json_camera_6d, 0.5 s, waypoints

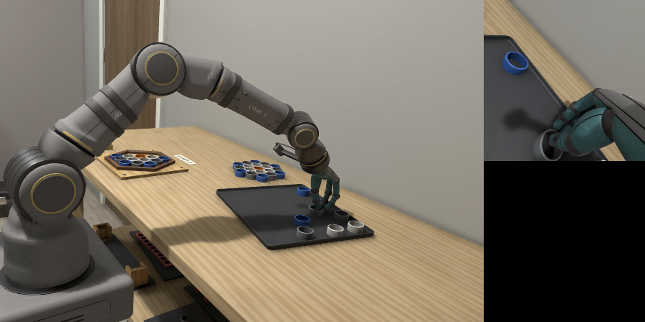R 188 104 944, -9 95 28, 85 -7 52, 6, tips 13 30 105, 18 48 105, 3 49 105. Base. Camera 374, 10 -95 -28
{"arm": {"position": [0.188, 0.104, 0.944], "rotation": [-0.511, -0.289, 0.810, 0.854, -0.067, 0.515], "gripper": 0.006, "thumb": [0.013, 0.030, 0.105], "index": [0.018, 0.048, 0.105], "middle": [0.003, 0.049, 0.105]}, "base": [0.000, 0.000, 0.000]}

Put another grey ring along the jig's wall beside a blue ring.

{"arm": {"position": [0.187, 0.102, 0.944], "rotation": [-0.511, -0.289, 0.809, 0.854, -0.067, 0.516], "gripper": 0.000, "thumb": [0.013, 0.038, 0.103], "index": [0.017, 0.042, 0.104], "middle": [0.003, 0.045, 0.104]}, "base": [0.000, 0.000, 0.000]}
